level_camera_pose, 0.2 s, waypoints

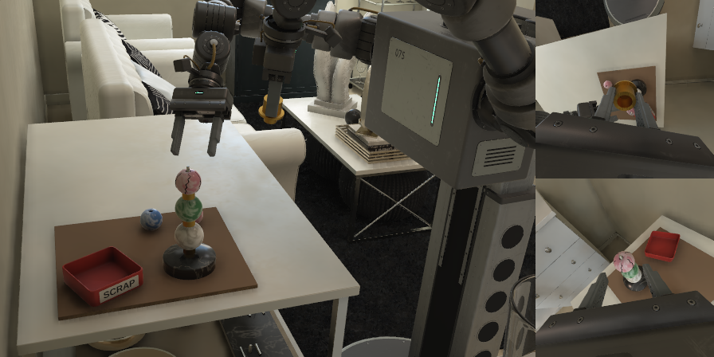R -121 446 1050, -10 68 -73, -97 11 23, 62. L 24 341 1020, -8 97 21, -8 20 -98, 33. Base. Camera 1483, 2 43 90, 100 -4 0
R470612513490568427403511523062 L506585505492597521492520402033 B500500500

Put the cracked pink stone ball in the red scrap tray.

R470614507483580442404501529062 L508583503499600502491502400023
